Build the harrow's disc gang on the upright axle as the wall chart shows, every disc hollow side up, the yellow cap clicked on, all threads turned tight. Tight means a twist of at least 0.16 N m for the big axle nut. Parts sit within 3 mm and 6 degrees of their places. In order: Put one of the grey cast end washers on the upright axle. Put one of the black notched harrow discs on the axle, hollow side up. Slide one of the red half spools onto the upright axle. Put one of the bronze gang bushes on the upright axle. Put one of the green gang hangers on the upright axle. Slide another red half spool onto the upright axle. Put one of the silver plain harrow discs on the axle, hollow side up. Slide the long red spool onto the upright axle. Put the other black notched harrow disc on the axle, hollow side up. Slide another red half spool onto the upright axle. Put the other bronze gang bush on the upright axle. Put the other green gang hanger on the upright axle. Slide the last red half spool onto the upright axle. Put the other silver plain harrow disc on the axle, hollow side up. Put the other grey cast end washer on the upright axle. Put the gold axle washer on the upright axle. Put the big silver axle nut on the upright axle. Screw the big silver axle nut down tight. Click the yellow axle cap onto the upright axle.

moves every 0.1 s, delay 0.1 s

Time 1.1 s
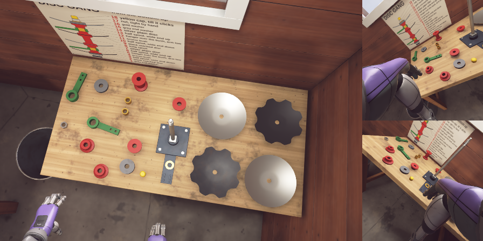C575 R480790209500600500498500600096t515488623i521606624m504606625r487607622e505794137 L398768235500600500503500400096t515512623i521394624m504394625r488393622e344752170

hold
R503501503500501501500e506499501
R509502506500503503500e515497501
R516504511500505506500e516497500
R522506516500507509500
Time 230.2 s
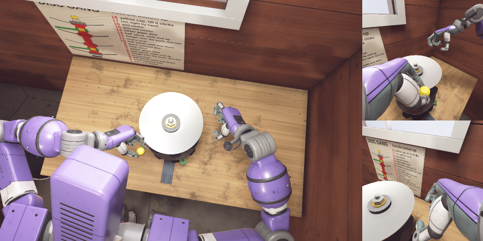C575 R531740311454589502498497600031t516515607i516579607m506544575r490540566e572730220 L472735290547582466442500419008t515469624i515437625m507455562r490457556e367724300

L526502530501496500500
L526504530501496500500
L526504528500496500500
L526504529500496499500
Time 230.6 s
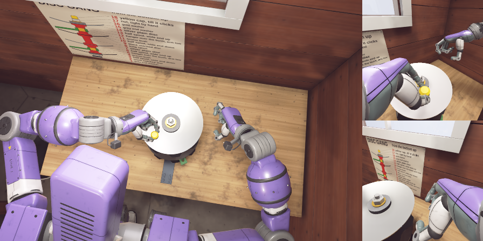C575 R531740311454589502498497600031t516515607i516579607m506544575r490540566e572730220 L482736302548582469447499416008t515469624i515437625m507455562r490457556e375725303

L523504527501496499500
L518504521501497500500e516498504
L513502515501498500500
L507501508
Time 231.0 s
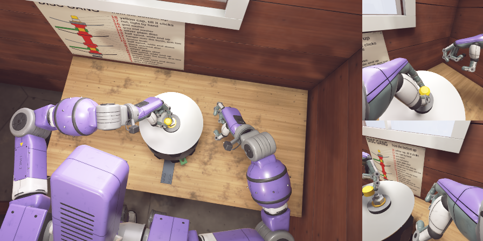C575 R531740311454589502498497600031t516515607i516579607m506544575r490540566e572730220 L492737313550582471451499413008t515469624i515437625m507455562r490457556e385725305

hold
hold
hold
L499505499
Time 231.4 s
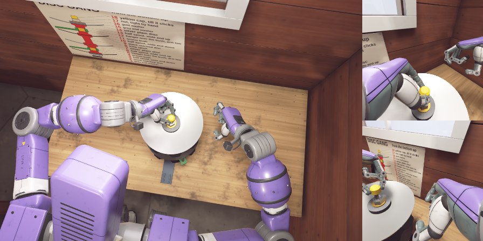C575 R531740311454589502498497600031t516515607i516579607m506544575r490540566e572730220 L494737315550582472452500412008t515469624i515437625m507455562r490457556e387725306

L498510499
L498512499
L499512500
L500510500
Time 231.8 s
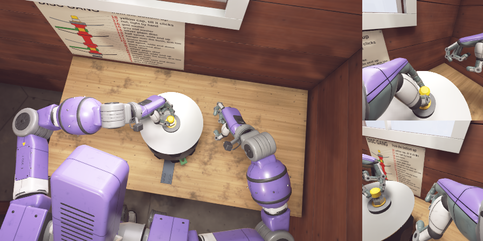C575 R531740311454589502498497600031t516515607i516579607m506544575r490540566e572730220 L493741315550582472452500412008t515469624i515437625m507455562r490457556e386727305

L500508500
L500506500
L500507500
L500507500
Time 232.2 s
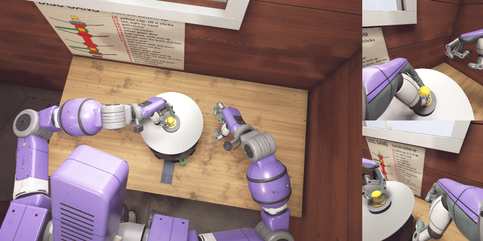C575 R531740311454589502498497600031t516515607i516579607m506544575r490540566e572730220 L494743315550582473452500412008t516469624i515437625m507455562r490457556e385729305

hold
L500503499
L500499499
L500497499
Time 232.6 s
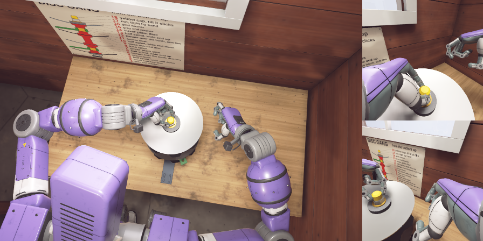C575 R531740311454589502498497600031t516515607i516579607m506544575r490540566e572730220 L493744315551582473452501412008t516469624i515437625m507455562r490457556e385729305

L500496500
L500496500
hold
hold
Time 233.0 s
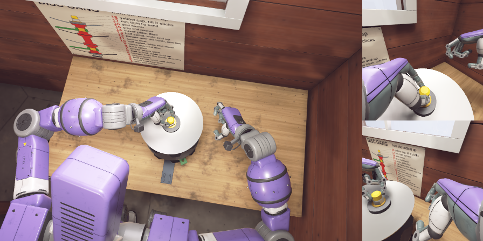C575 R531740311454589502498497600031t516515607i516579607m506544575r490540566e572730220 L494743315550582472452500412008t514469624i515437625m507455562r490457556e386729305

L499499500t502481494i503518494
L499501500t501500500i500501500
Lt500501500i500499500
L500501500t500501500i500499500
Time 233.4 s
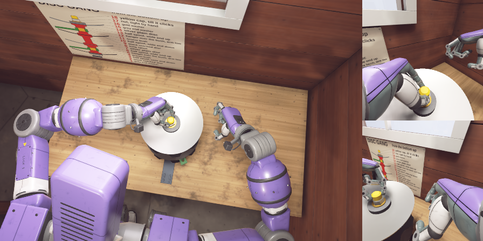C575 R531740311454589502498497600031t516515607i516579607m506544575r490540566e572730220 L494743315550582472452500412009t514470624i515436625m507455562r490457556e385729305

Lt500502500i500499500
Lt500502500i500498500
Lt500510500i500491500m500501504r500501504
Lt500514500i500485500m500501506r500503506
Li500488500r500502508
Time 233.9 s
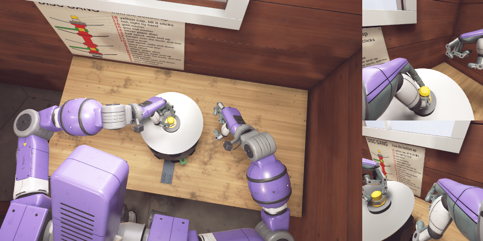C575 R531740311454589502498497600031t516515607i516579607m506544575r490540566e572730220 L494743315550582472452500412019t514477624i515429625m507455564r490458557e385729305

Lt501506500i500494500m500500506
Lm500500505r500500504
L498498501m500501505
L494493503r500500502
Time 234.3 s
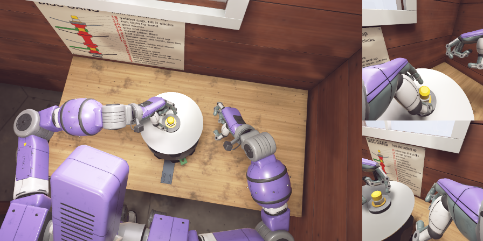C575 R531740311454589502498497600031t516515607i516579607m506544575r490540566e572730220 L494744315550582472452500412032t515486624i515420625m507456571r490460564e385729305

L488487507
L480481511
L473475515e478485496
L471471516e477482495
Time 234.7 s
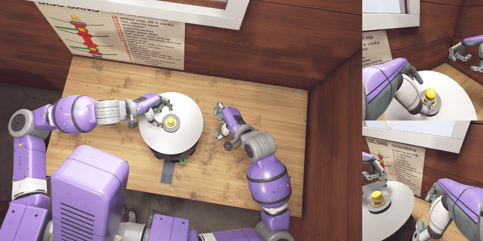C575 R531740311454589502498497600031t516515607i516579607m506544575r490540566e572730220 L488738318550582472452500412032t515486624i515420625m507457574r490460566e381726304

L473468515
L482464510
L493466504
L499474501
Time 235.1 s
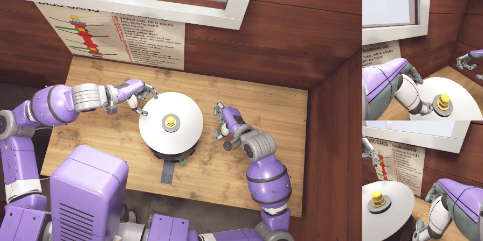C575 R531740311454589502498497600031t516515607i516579607m506544575r490540566e572730219 L477722324550582472452500412032t515486624i515420625m507457574r490460566e375717303

L501483500
L500491500
hold
hold
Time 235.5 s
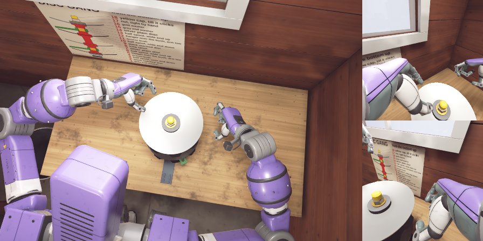C575 R531740311454589502498497600031t516515607i516579607m506544575r490540566e572730219 L477716324550582472452500412032t515486624i515420625m507457574r490460566e376714304

hold
hold
hold
hold
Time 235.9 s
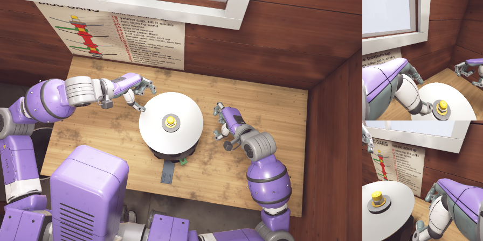C575 R531740311454589502498497600031t516515607i516579607m506544575r490540566e572730220 L477716324550582472452500412032t515486624i515420625m507457574r490460566e376714303

hold
hold
hold
hold
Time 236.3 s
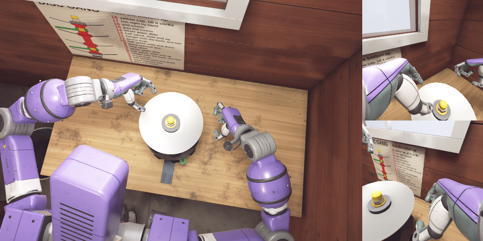C575 R531740311454589502498497600031t516515607i516579607m506544575r490540566e572730220 L477716324550582472452500412032t515486624i515420625m507457574r490460566e376714303

done
